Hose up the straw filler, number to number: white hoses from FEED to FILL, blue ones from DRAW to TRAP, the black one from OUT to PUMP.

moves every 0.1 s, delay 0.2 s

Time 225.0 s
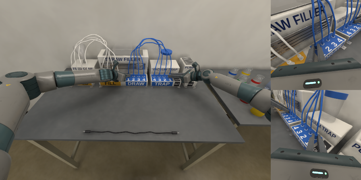C544 R567627424437543564571500570022e638581301 L487628424546551572584500446012e391570324

hold
R499500498
R502498495 L497498495
R509492489501500501500 L492492487501500499500
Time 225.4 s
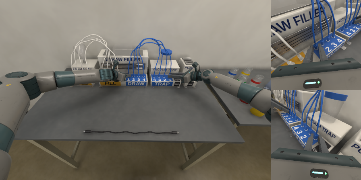C544 R567627424437543564571500570022e638581301 L487627425546551573584500446022e391570325

R517485478500500500500 L485484475500500500500
R522479462499499498500 L477479461499501502500e468483483
R520478448497497493500 L472476450497503506500e463467480
R513481438495494486500 L469481441493507512500e466449481
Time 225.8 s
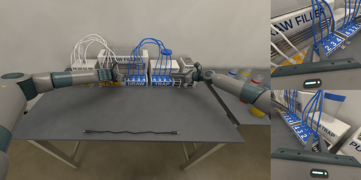C544 R571625420437543565571500570022e643578295 L484624420546550573584500446022e384569321

R504487434492492480500e519467482 L469486437490510518500e474437483
R496492435489490476500e515449485 L470492439487512522500e485428487
R493496438488490473500 L472496441486513525500
R491497439487489471500 L473498442485514526500
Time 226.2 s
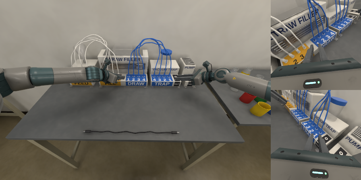C544 R575619401440556558566493575022e653566286 L475618402544561566579508440022e374551315

R490496438487489470500 L473498441484514527500e507440494
R488498441487489470500 L473498440484515527500e512447496
R487498442487489471500 L474498441484515527500e515453498
R486500443487489470500 L475500442484515527500e519460501
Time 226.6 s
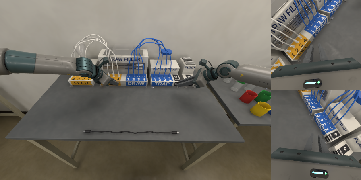C544 R572618381456579543553485583022e653551286 L466617383532581549565518427022e374531312

R485500443487489470500 L475501443484514527500e521465503
R484500443487489470500 L475501442485514527500e523469505
R484500443487489471500 L474502442485514527500e528472508
R484501443487489471500 L474503442485514527500e529483512
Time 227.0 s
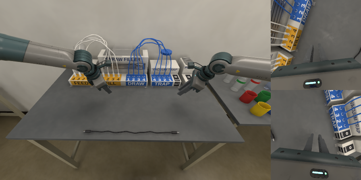C544 R567618363480594527537482591022e646541295 L458617365512595530546521414022e379519312

R484502443487489470500 L475504442484514528500e528493516
R483504444487488470500 L476505443484514527500
R482505445487489471500e428479552 L476507444485514527500
R481508444487489471500 L476509443486514526500
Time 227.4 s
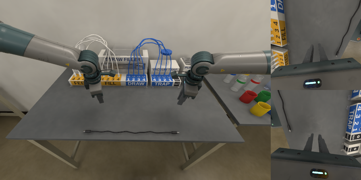C544 R562619344510599513520485597022e631532309 L450618346486598514526517405022e388515315

R482511443488490474500 L476513442487513524500e539506523
R482517444490492478500 L477518444489510520500e527523523
R484522451493494484500 L480523451491508515500e519531521
R488525464496496490500 L485526463494505509500e511534517
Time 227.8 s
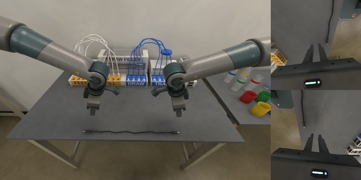C544 R557622326539592503505495600022e606529325 L443622327460592503507507400022e399516322

R493523477497498495500 L491524477e505532512
R497515488 L496515488e500523507
L499507494500500501500e499513504
hold
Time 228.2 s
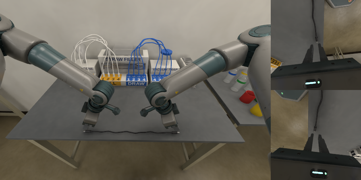C544 R553630315550587501500500600022e593535331 L438630316451587500501500400022e402526327

L501500499
hold
hold
hold
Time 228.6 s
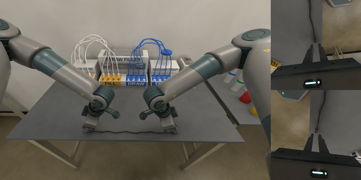C544 R553632314550587500500500600022e593536331 L438632315450587500501500400022e402527327

hold
R501500499 L501499499
hold
hold
R501500499 L501500499
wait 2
R501508500 L499508499
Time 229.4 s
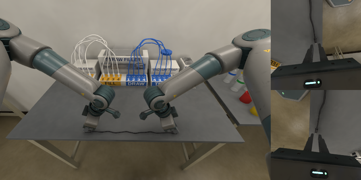C544 R553632314550587500500500600022e593536331 L439632315450587500501500400022e402527328

R502516500501501500500 L498517499
R502523500 L498524499e496528505
R501524499 L498524499e492536504
R501521499500500500500 L499520499
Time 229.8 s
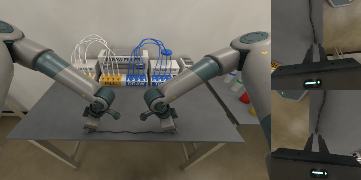C544 R553636315550587500501500600022e593540332 L438636315450587500501500400022e402531329

R500515499 L500515499500500500500
R500509499 L501509499
hold
hold
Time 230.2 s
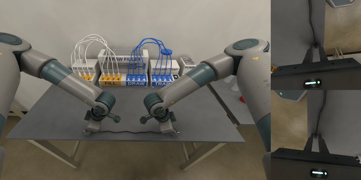C544 R554641314550586500501500600022e592544333 L438641315450587500501500400022e401539330

R500502499500500500478 L501502499500501500478
hold
hold
L500502501500500499500
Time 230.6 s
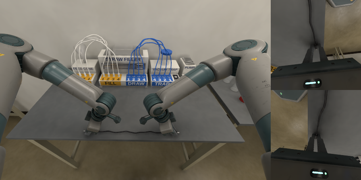C544 R553642315550586500500500600012e592544333 L438642315449586500500500400012e401540330

hold
hold
hold
R501489500 L500489501
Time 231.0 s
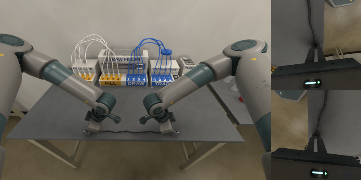C544 R553641315551586500500500600012e592544333 L438642315450586500500500400012e401539330

R502477500500501501500 L502476501500499499500
R508462501500508503500e524468487 L508462501500492497500
R514457501501515506500 L517456501500485494500
R522460506502522511500 L527460505502478490500
R526469511503526515500 L535468511503474485500
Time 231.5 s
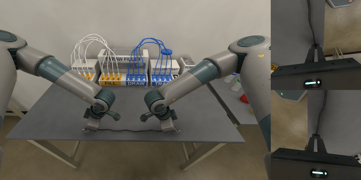C544 R555634314549587498505500600012e599536329 L439634315452588498504500400012e398532327

R529476517505528519500 L542476517505473482500e482490489
R529481521507527521500 L546481521507473479500e484494490
R528483524510526521500 L550484524509475478500e489497493
R528485526512524520500 L552485526511476478500e492499495
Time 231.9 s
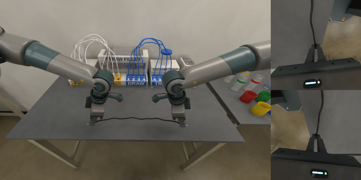C544 R563624319531595489534500594012e625531314 L450624320469594490533501406012e393527323

R527486528513524519500 L555486529512477479500e499500499
R526487531514523519500 L558487531514477480500
R526487533516522518500 L559488532515479481500
R526488534517520517500 L561488533516481481500
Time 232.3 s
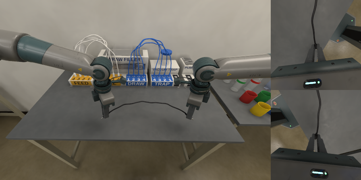C544 R572619328505600497559500581011e646535294 L468619329494600497558500419012e391527322

R527489535519516517500 L562489534518485481500
R528490536520512517500 L564489536519488481500e525507514
R531490538521507518500 L564490538521493481500e527512515
R534490539522504518500 L565490539522496481500e527517516
